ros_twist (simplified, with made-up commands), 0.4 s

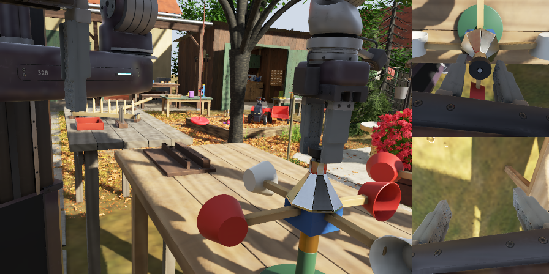R 317 -249 322, 0 0 -100, 39 92 0, 94. L 516 69 246, 0 0 -100, 68 -74 0, 42. Base. Camera 569 -396 349, -45 87 -21, 88 46 5

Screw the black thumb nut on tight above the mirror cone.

right_twist: {linear: {x: 0.000, y: 0.000, z: 0.000}, angular: {x: 0.00, y: 0.00, z: 0.00}}
right_gripper: {position: 0.094}
left_twist: {linear: {x: -0.003, y: 0.003, z: -0.005}, angular: {x: 0.01, y: 0.03, z: 1.61}}
left_gripper: {position: 0.042}
cmd_vel: {linear: {x: 0.000, y: 0.000}, angular: {z: 0.000}}
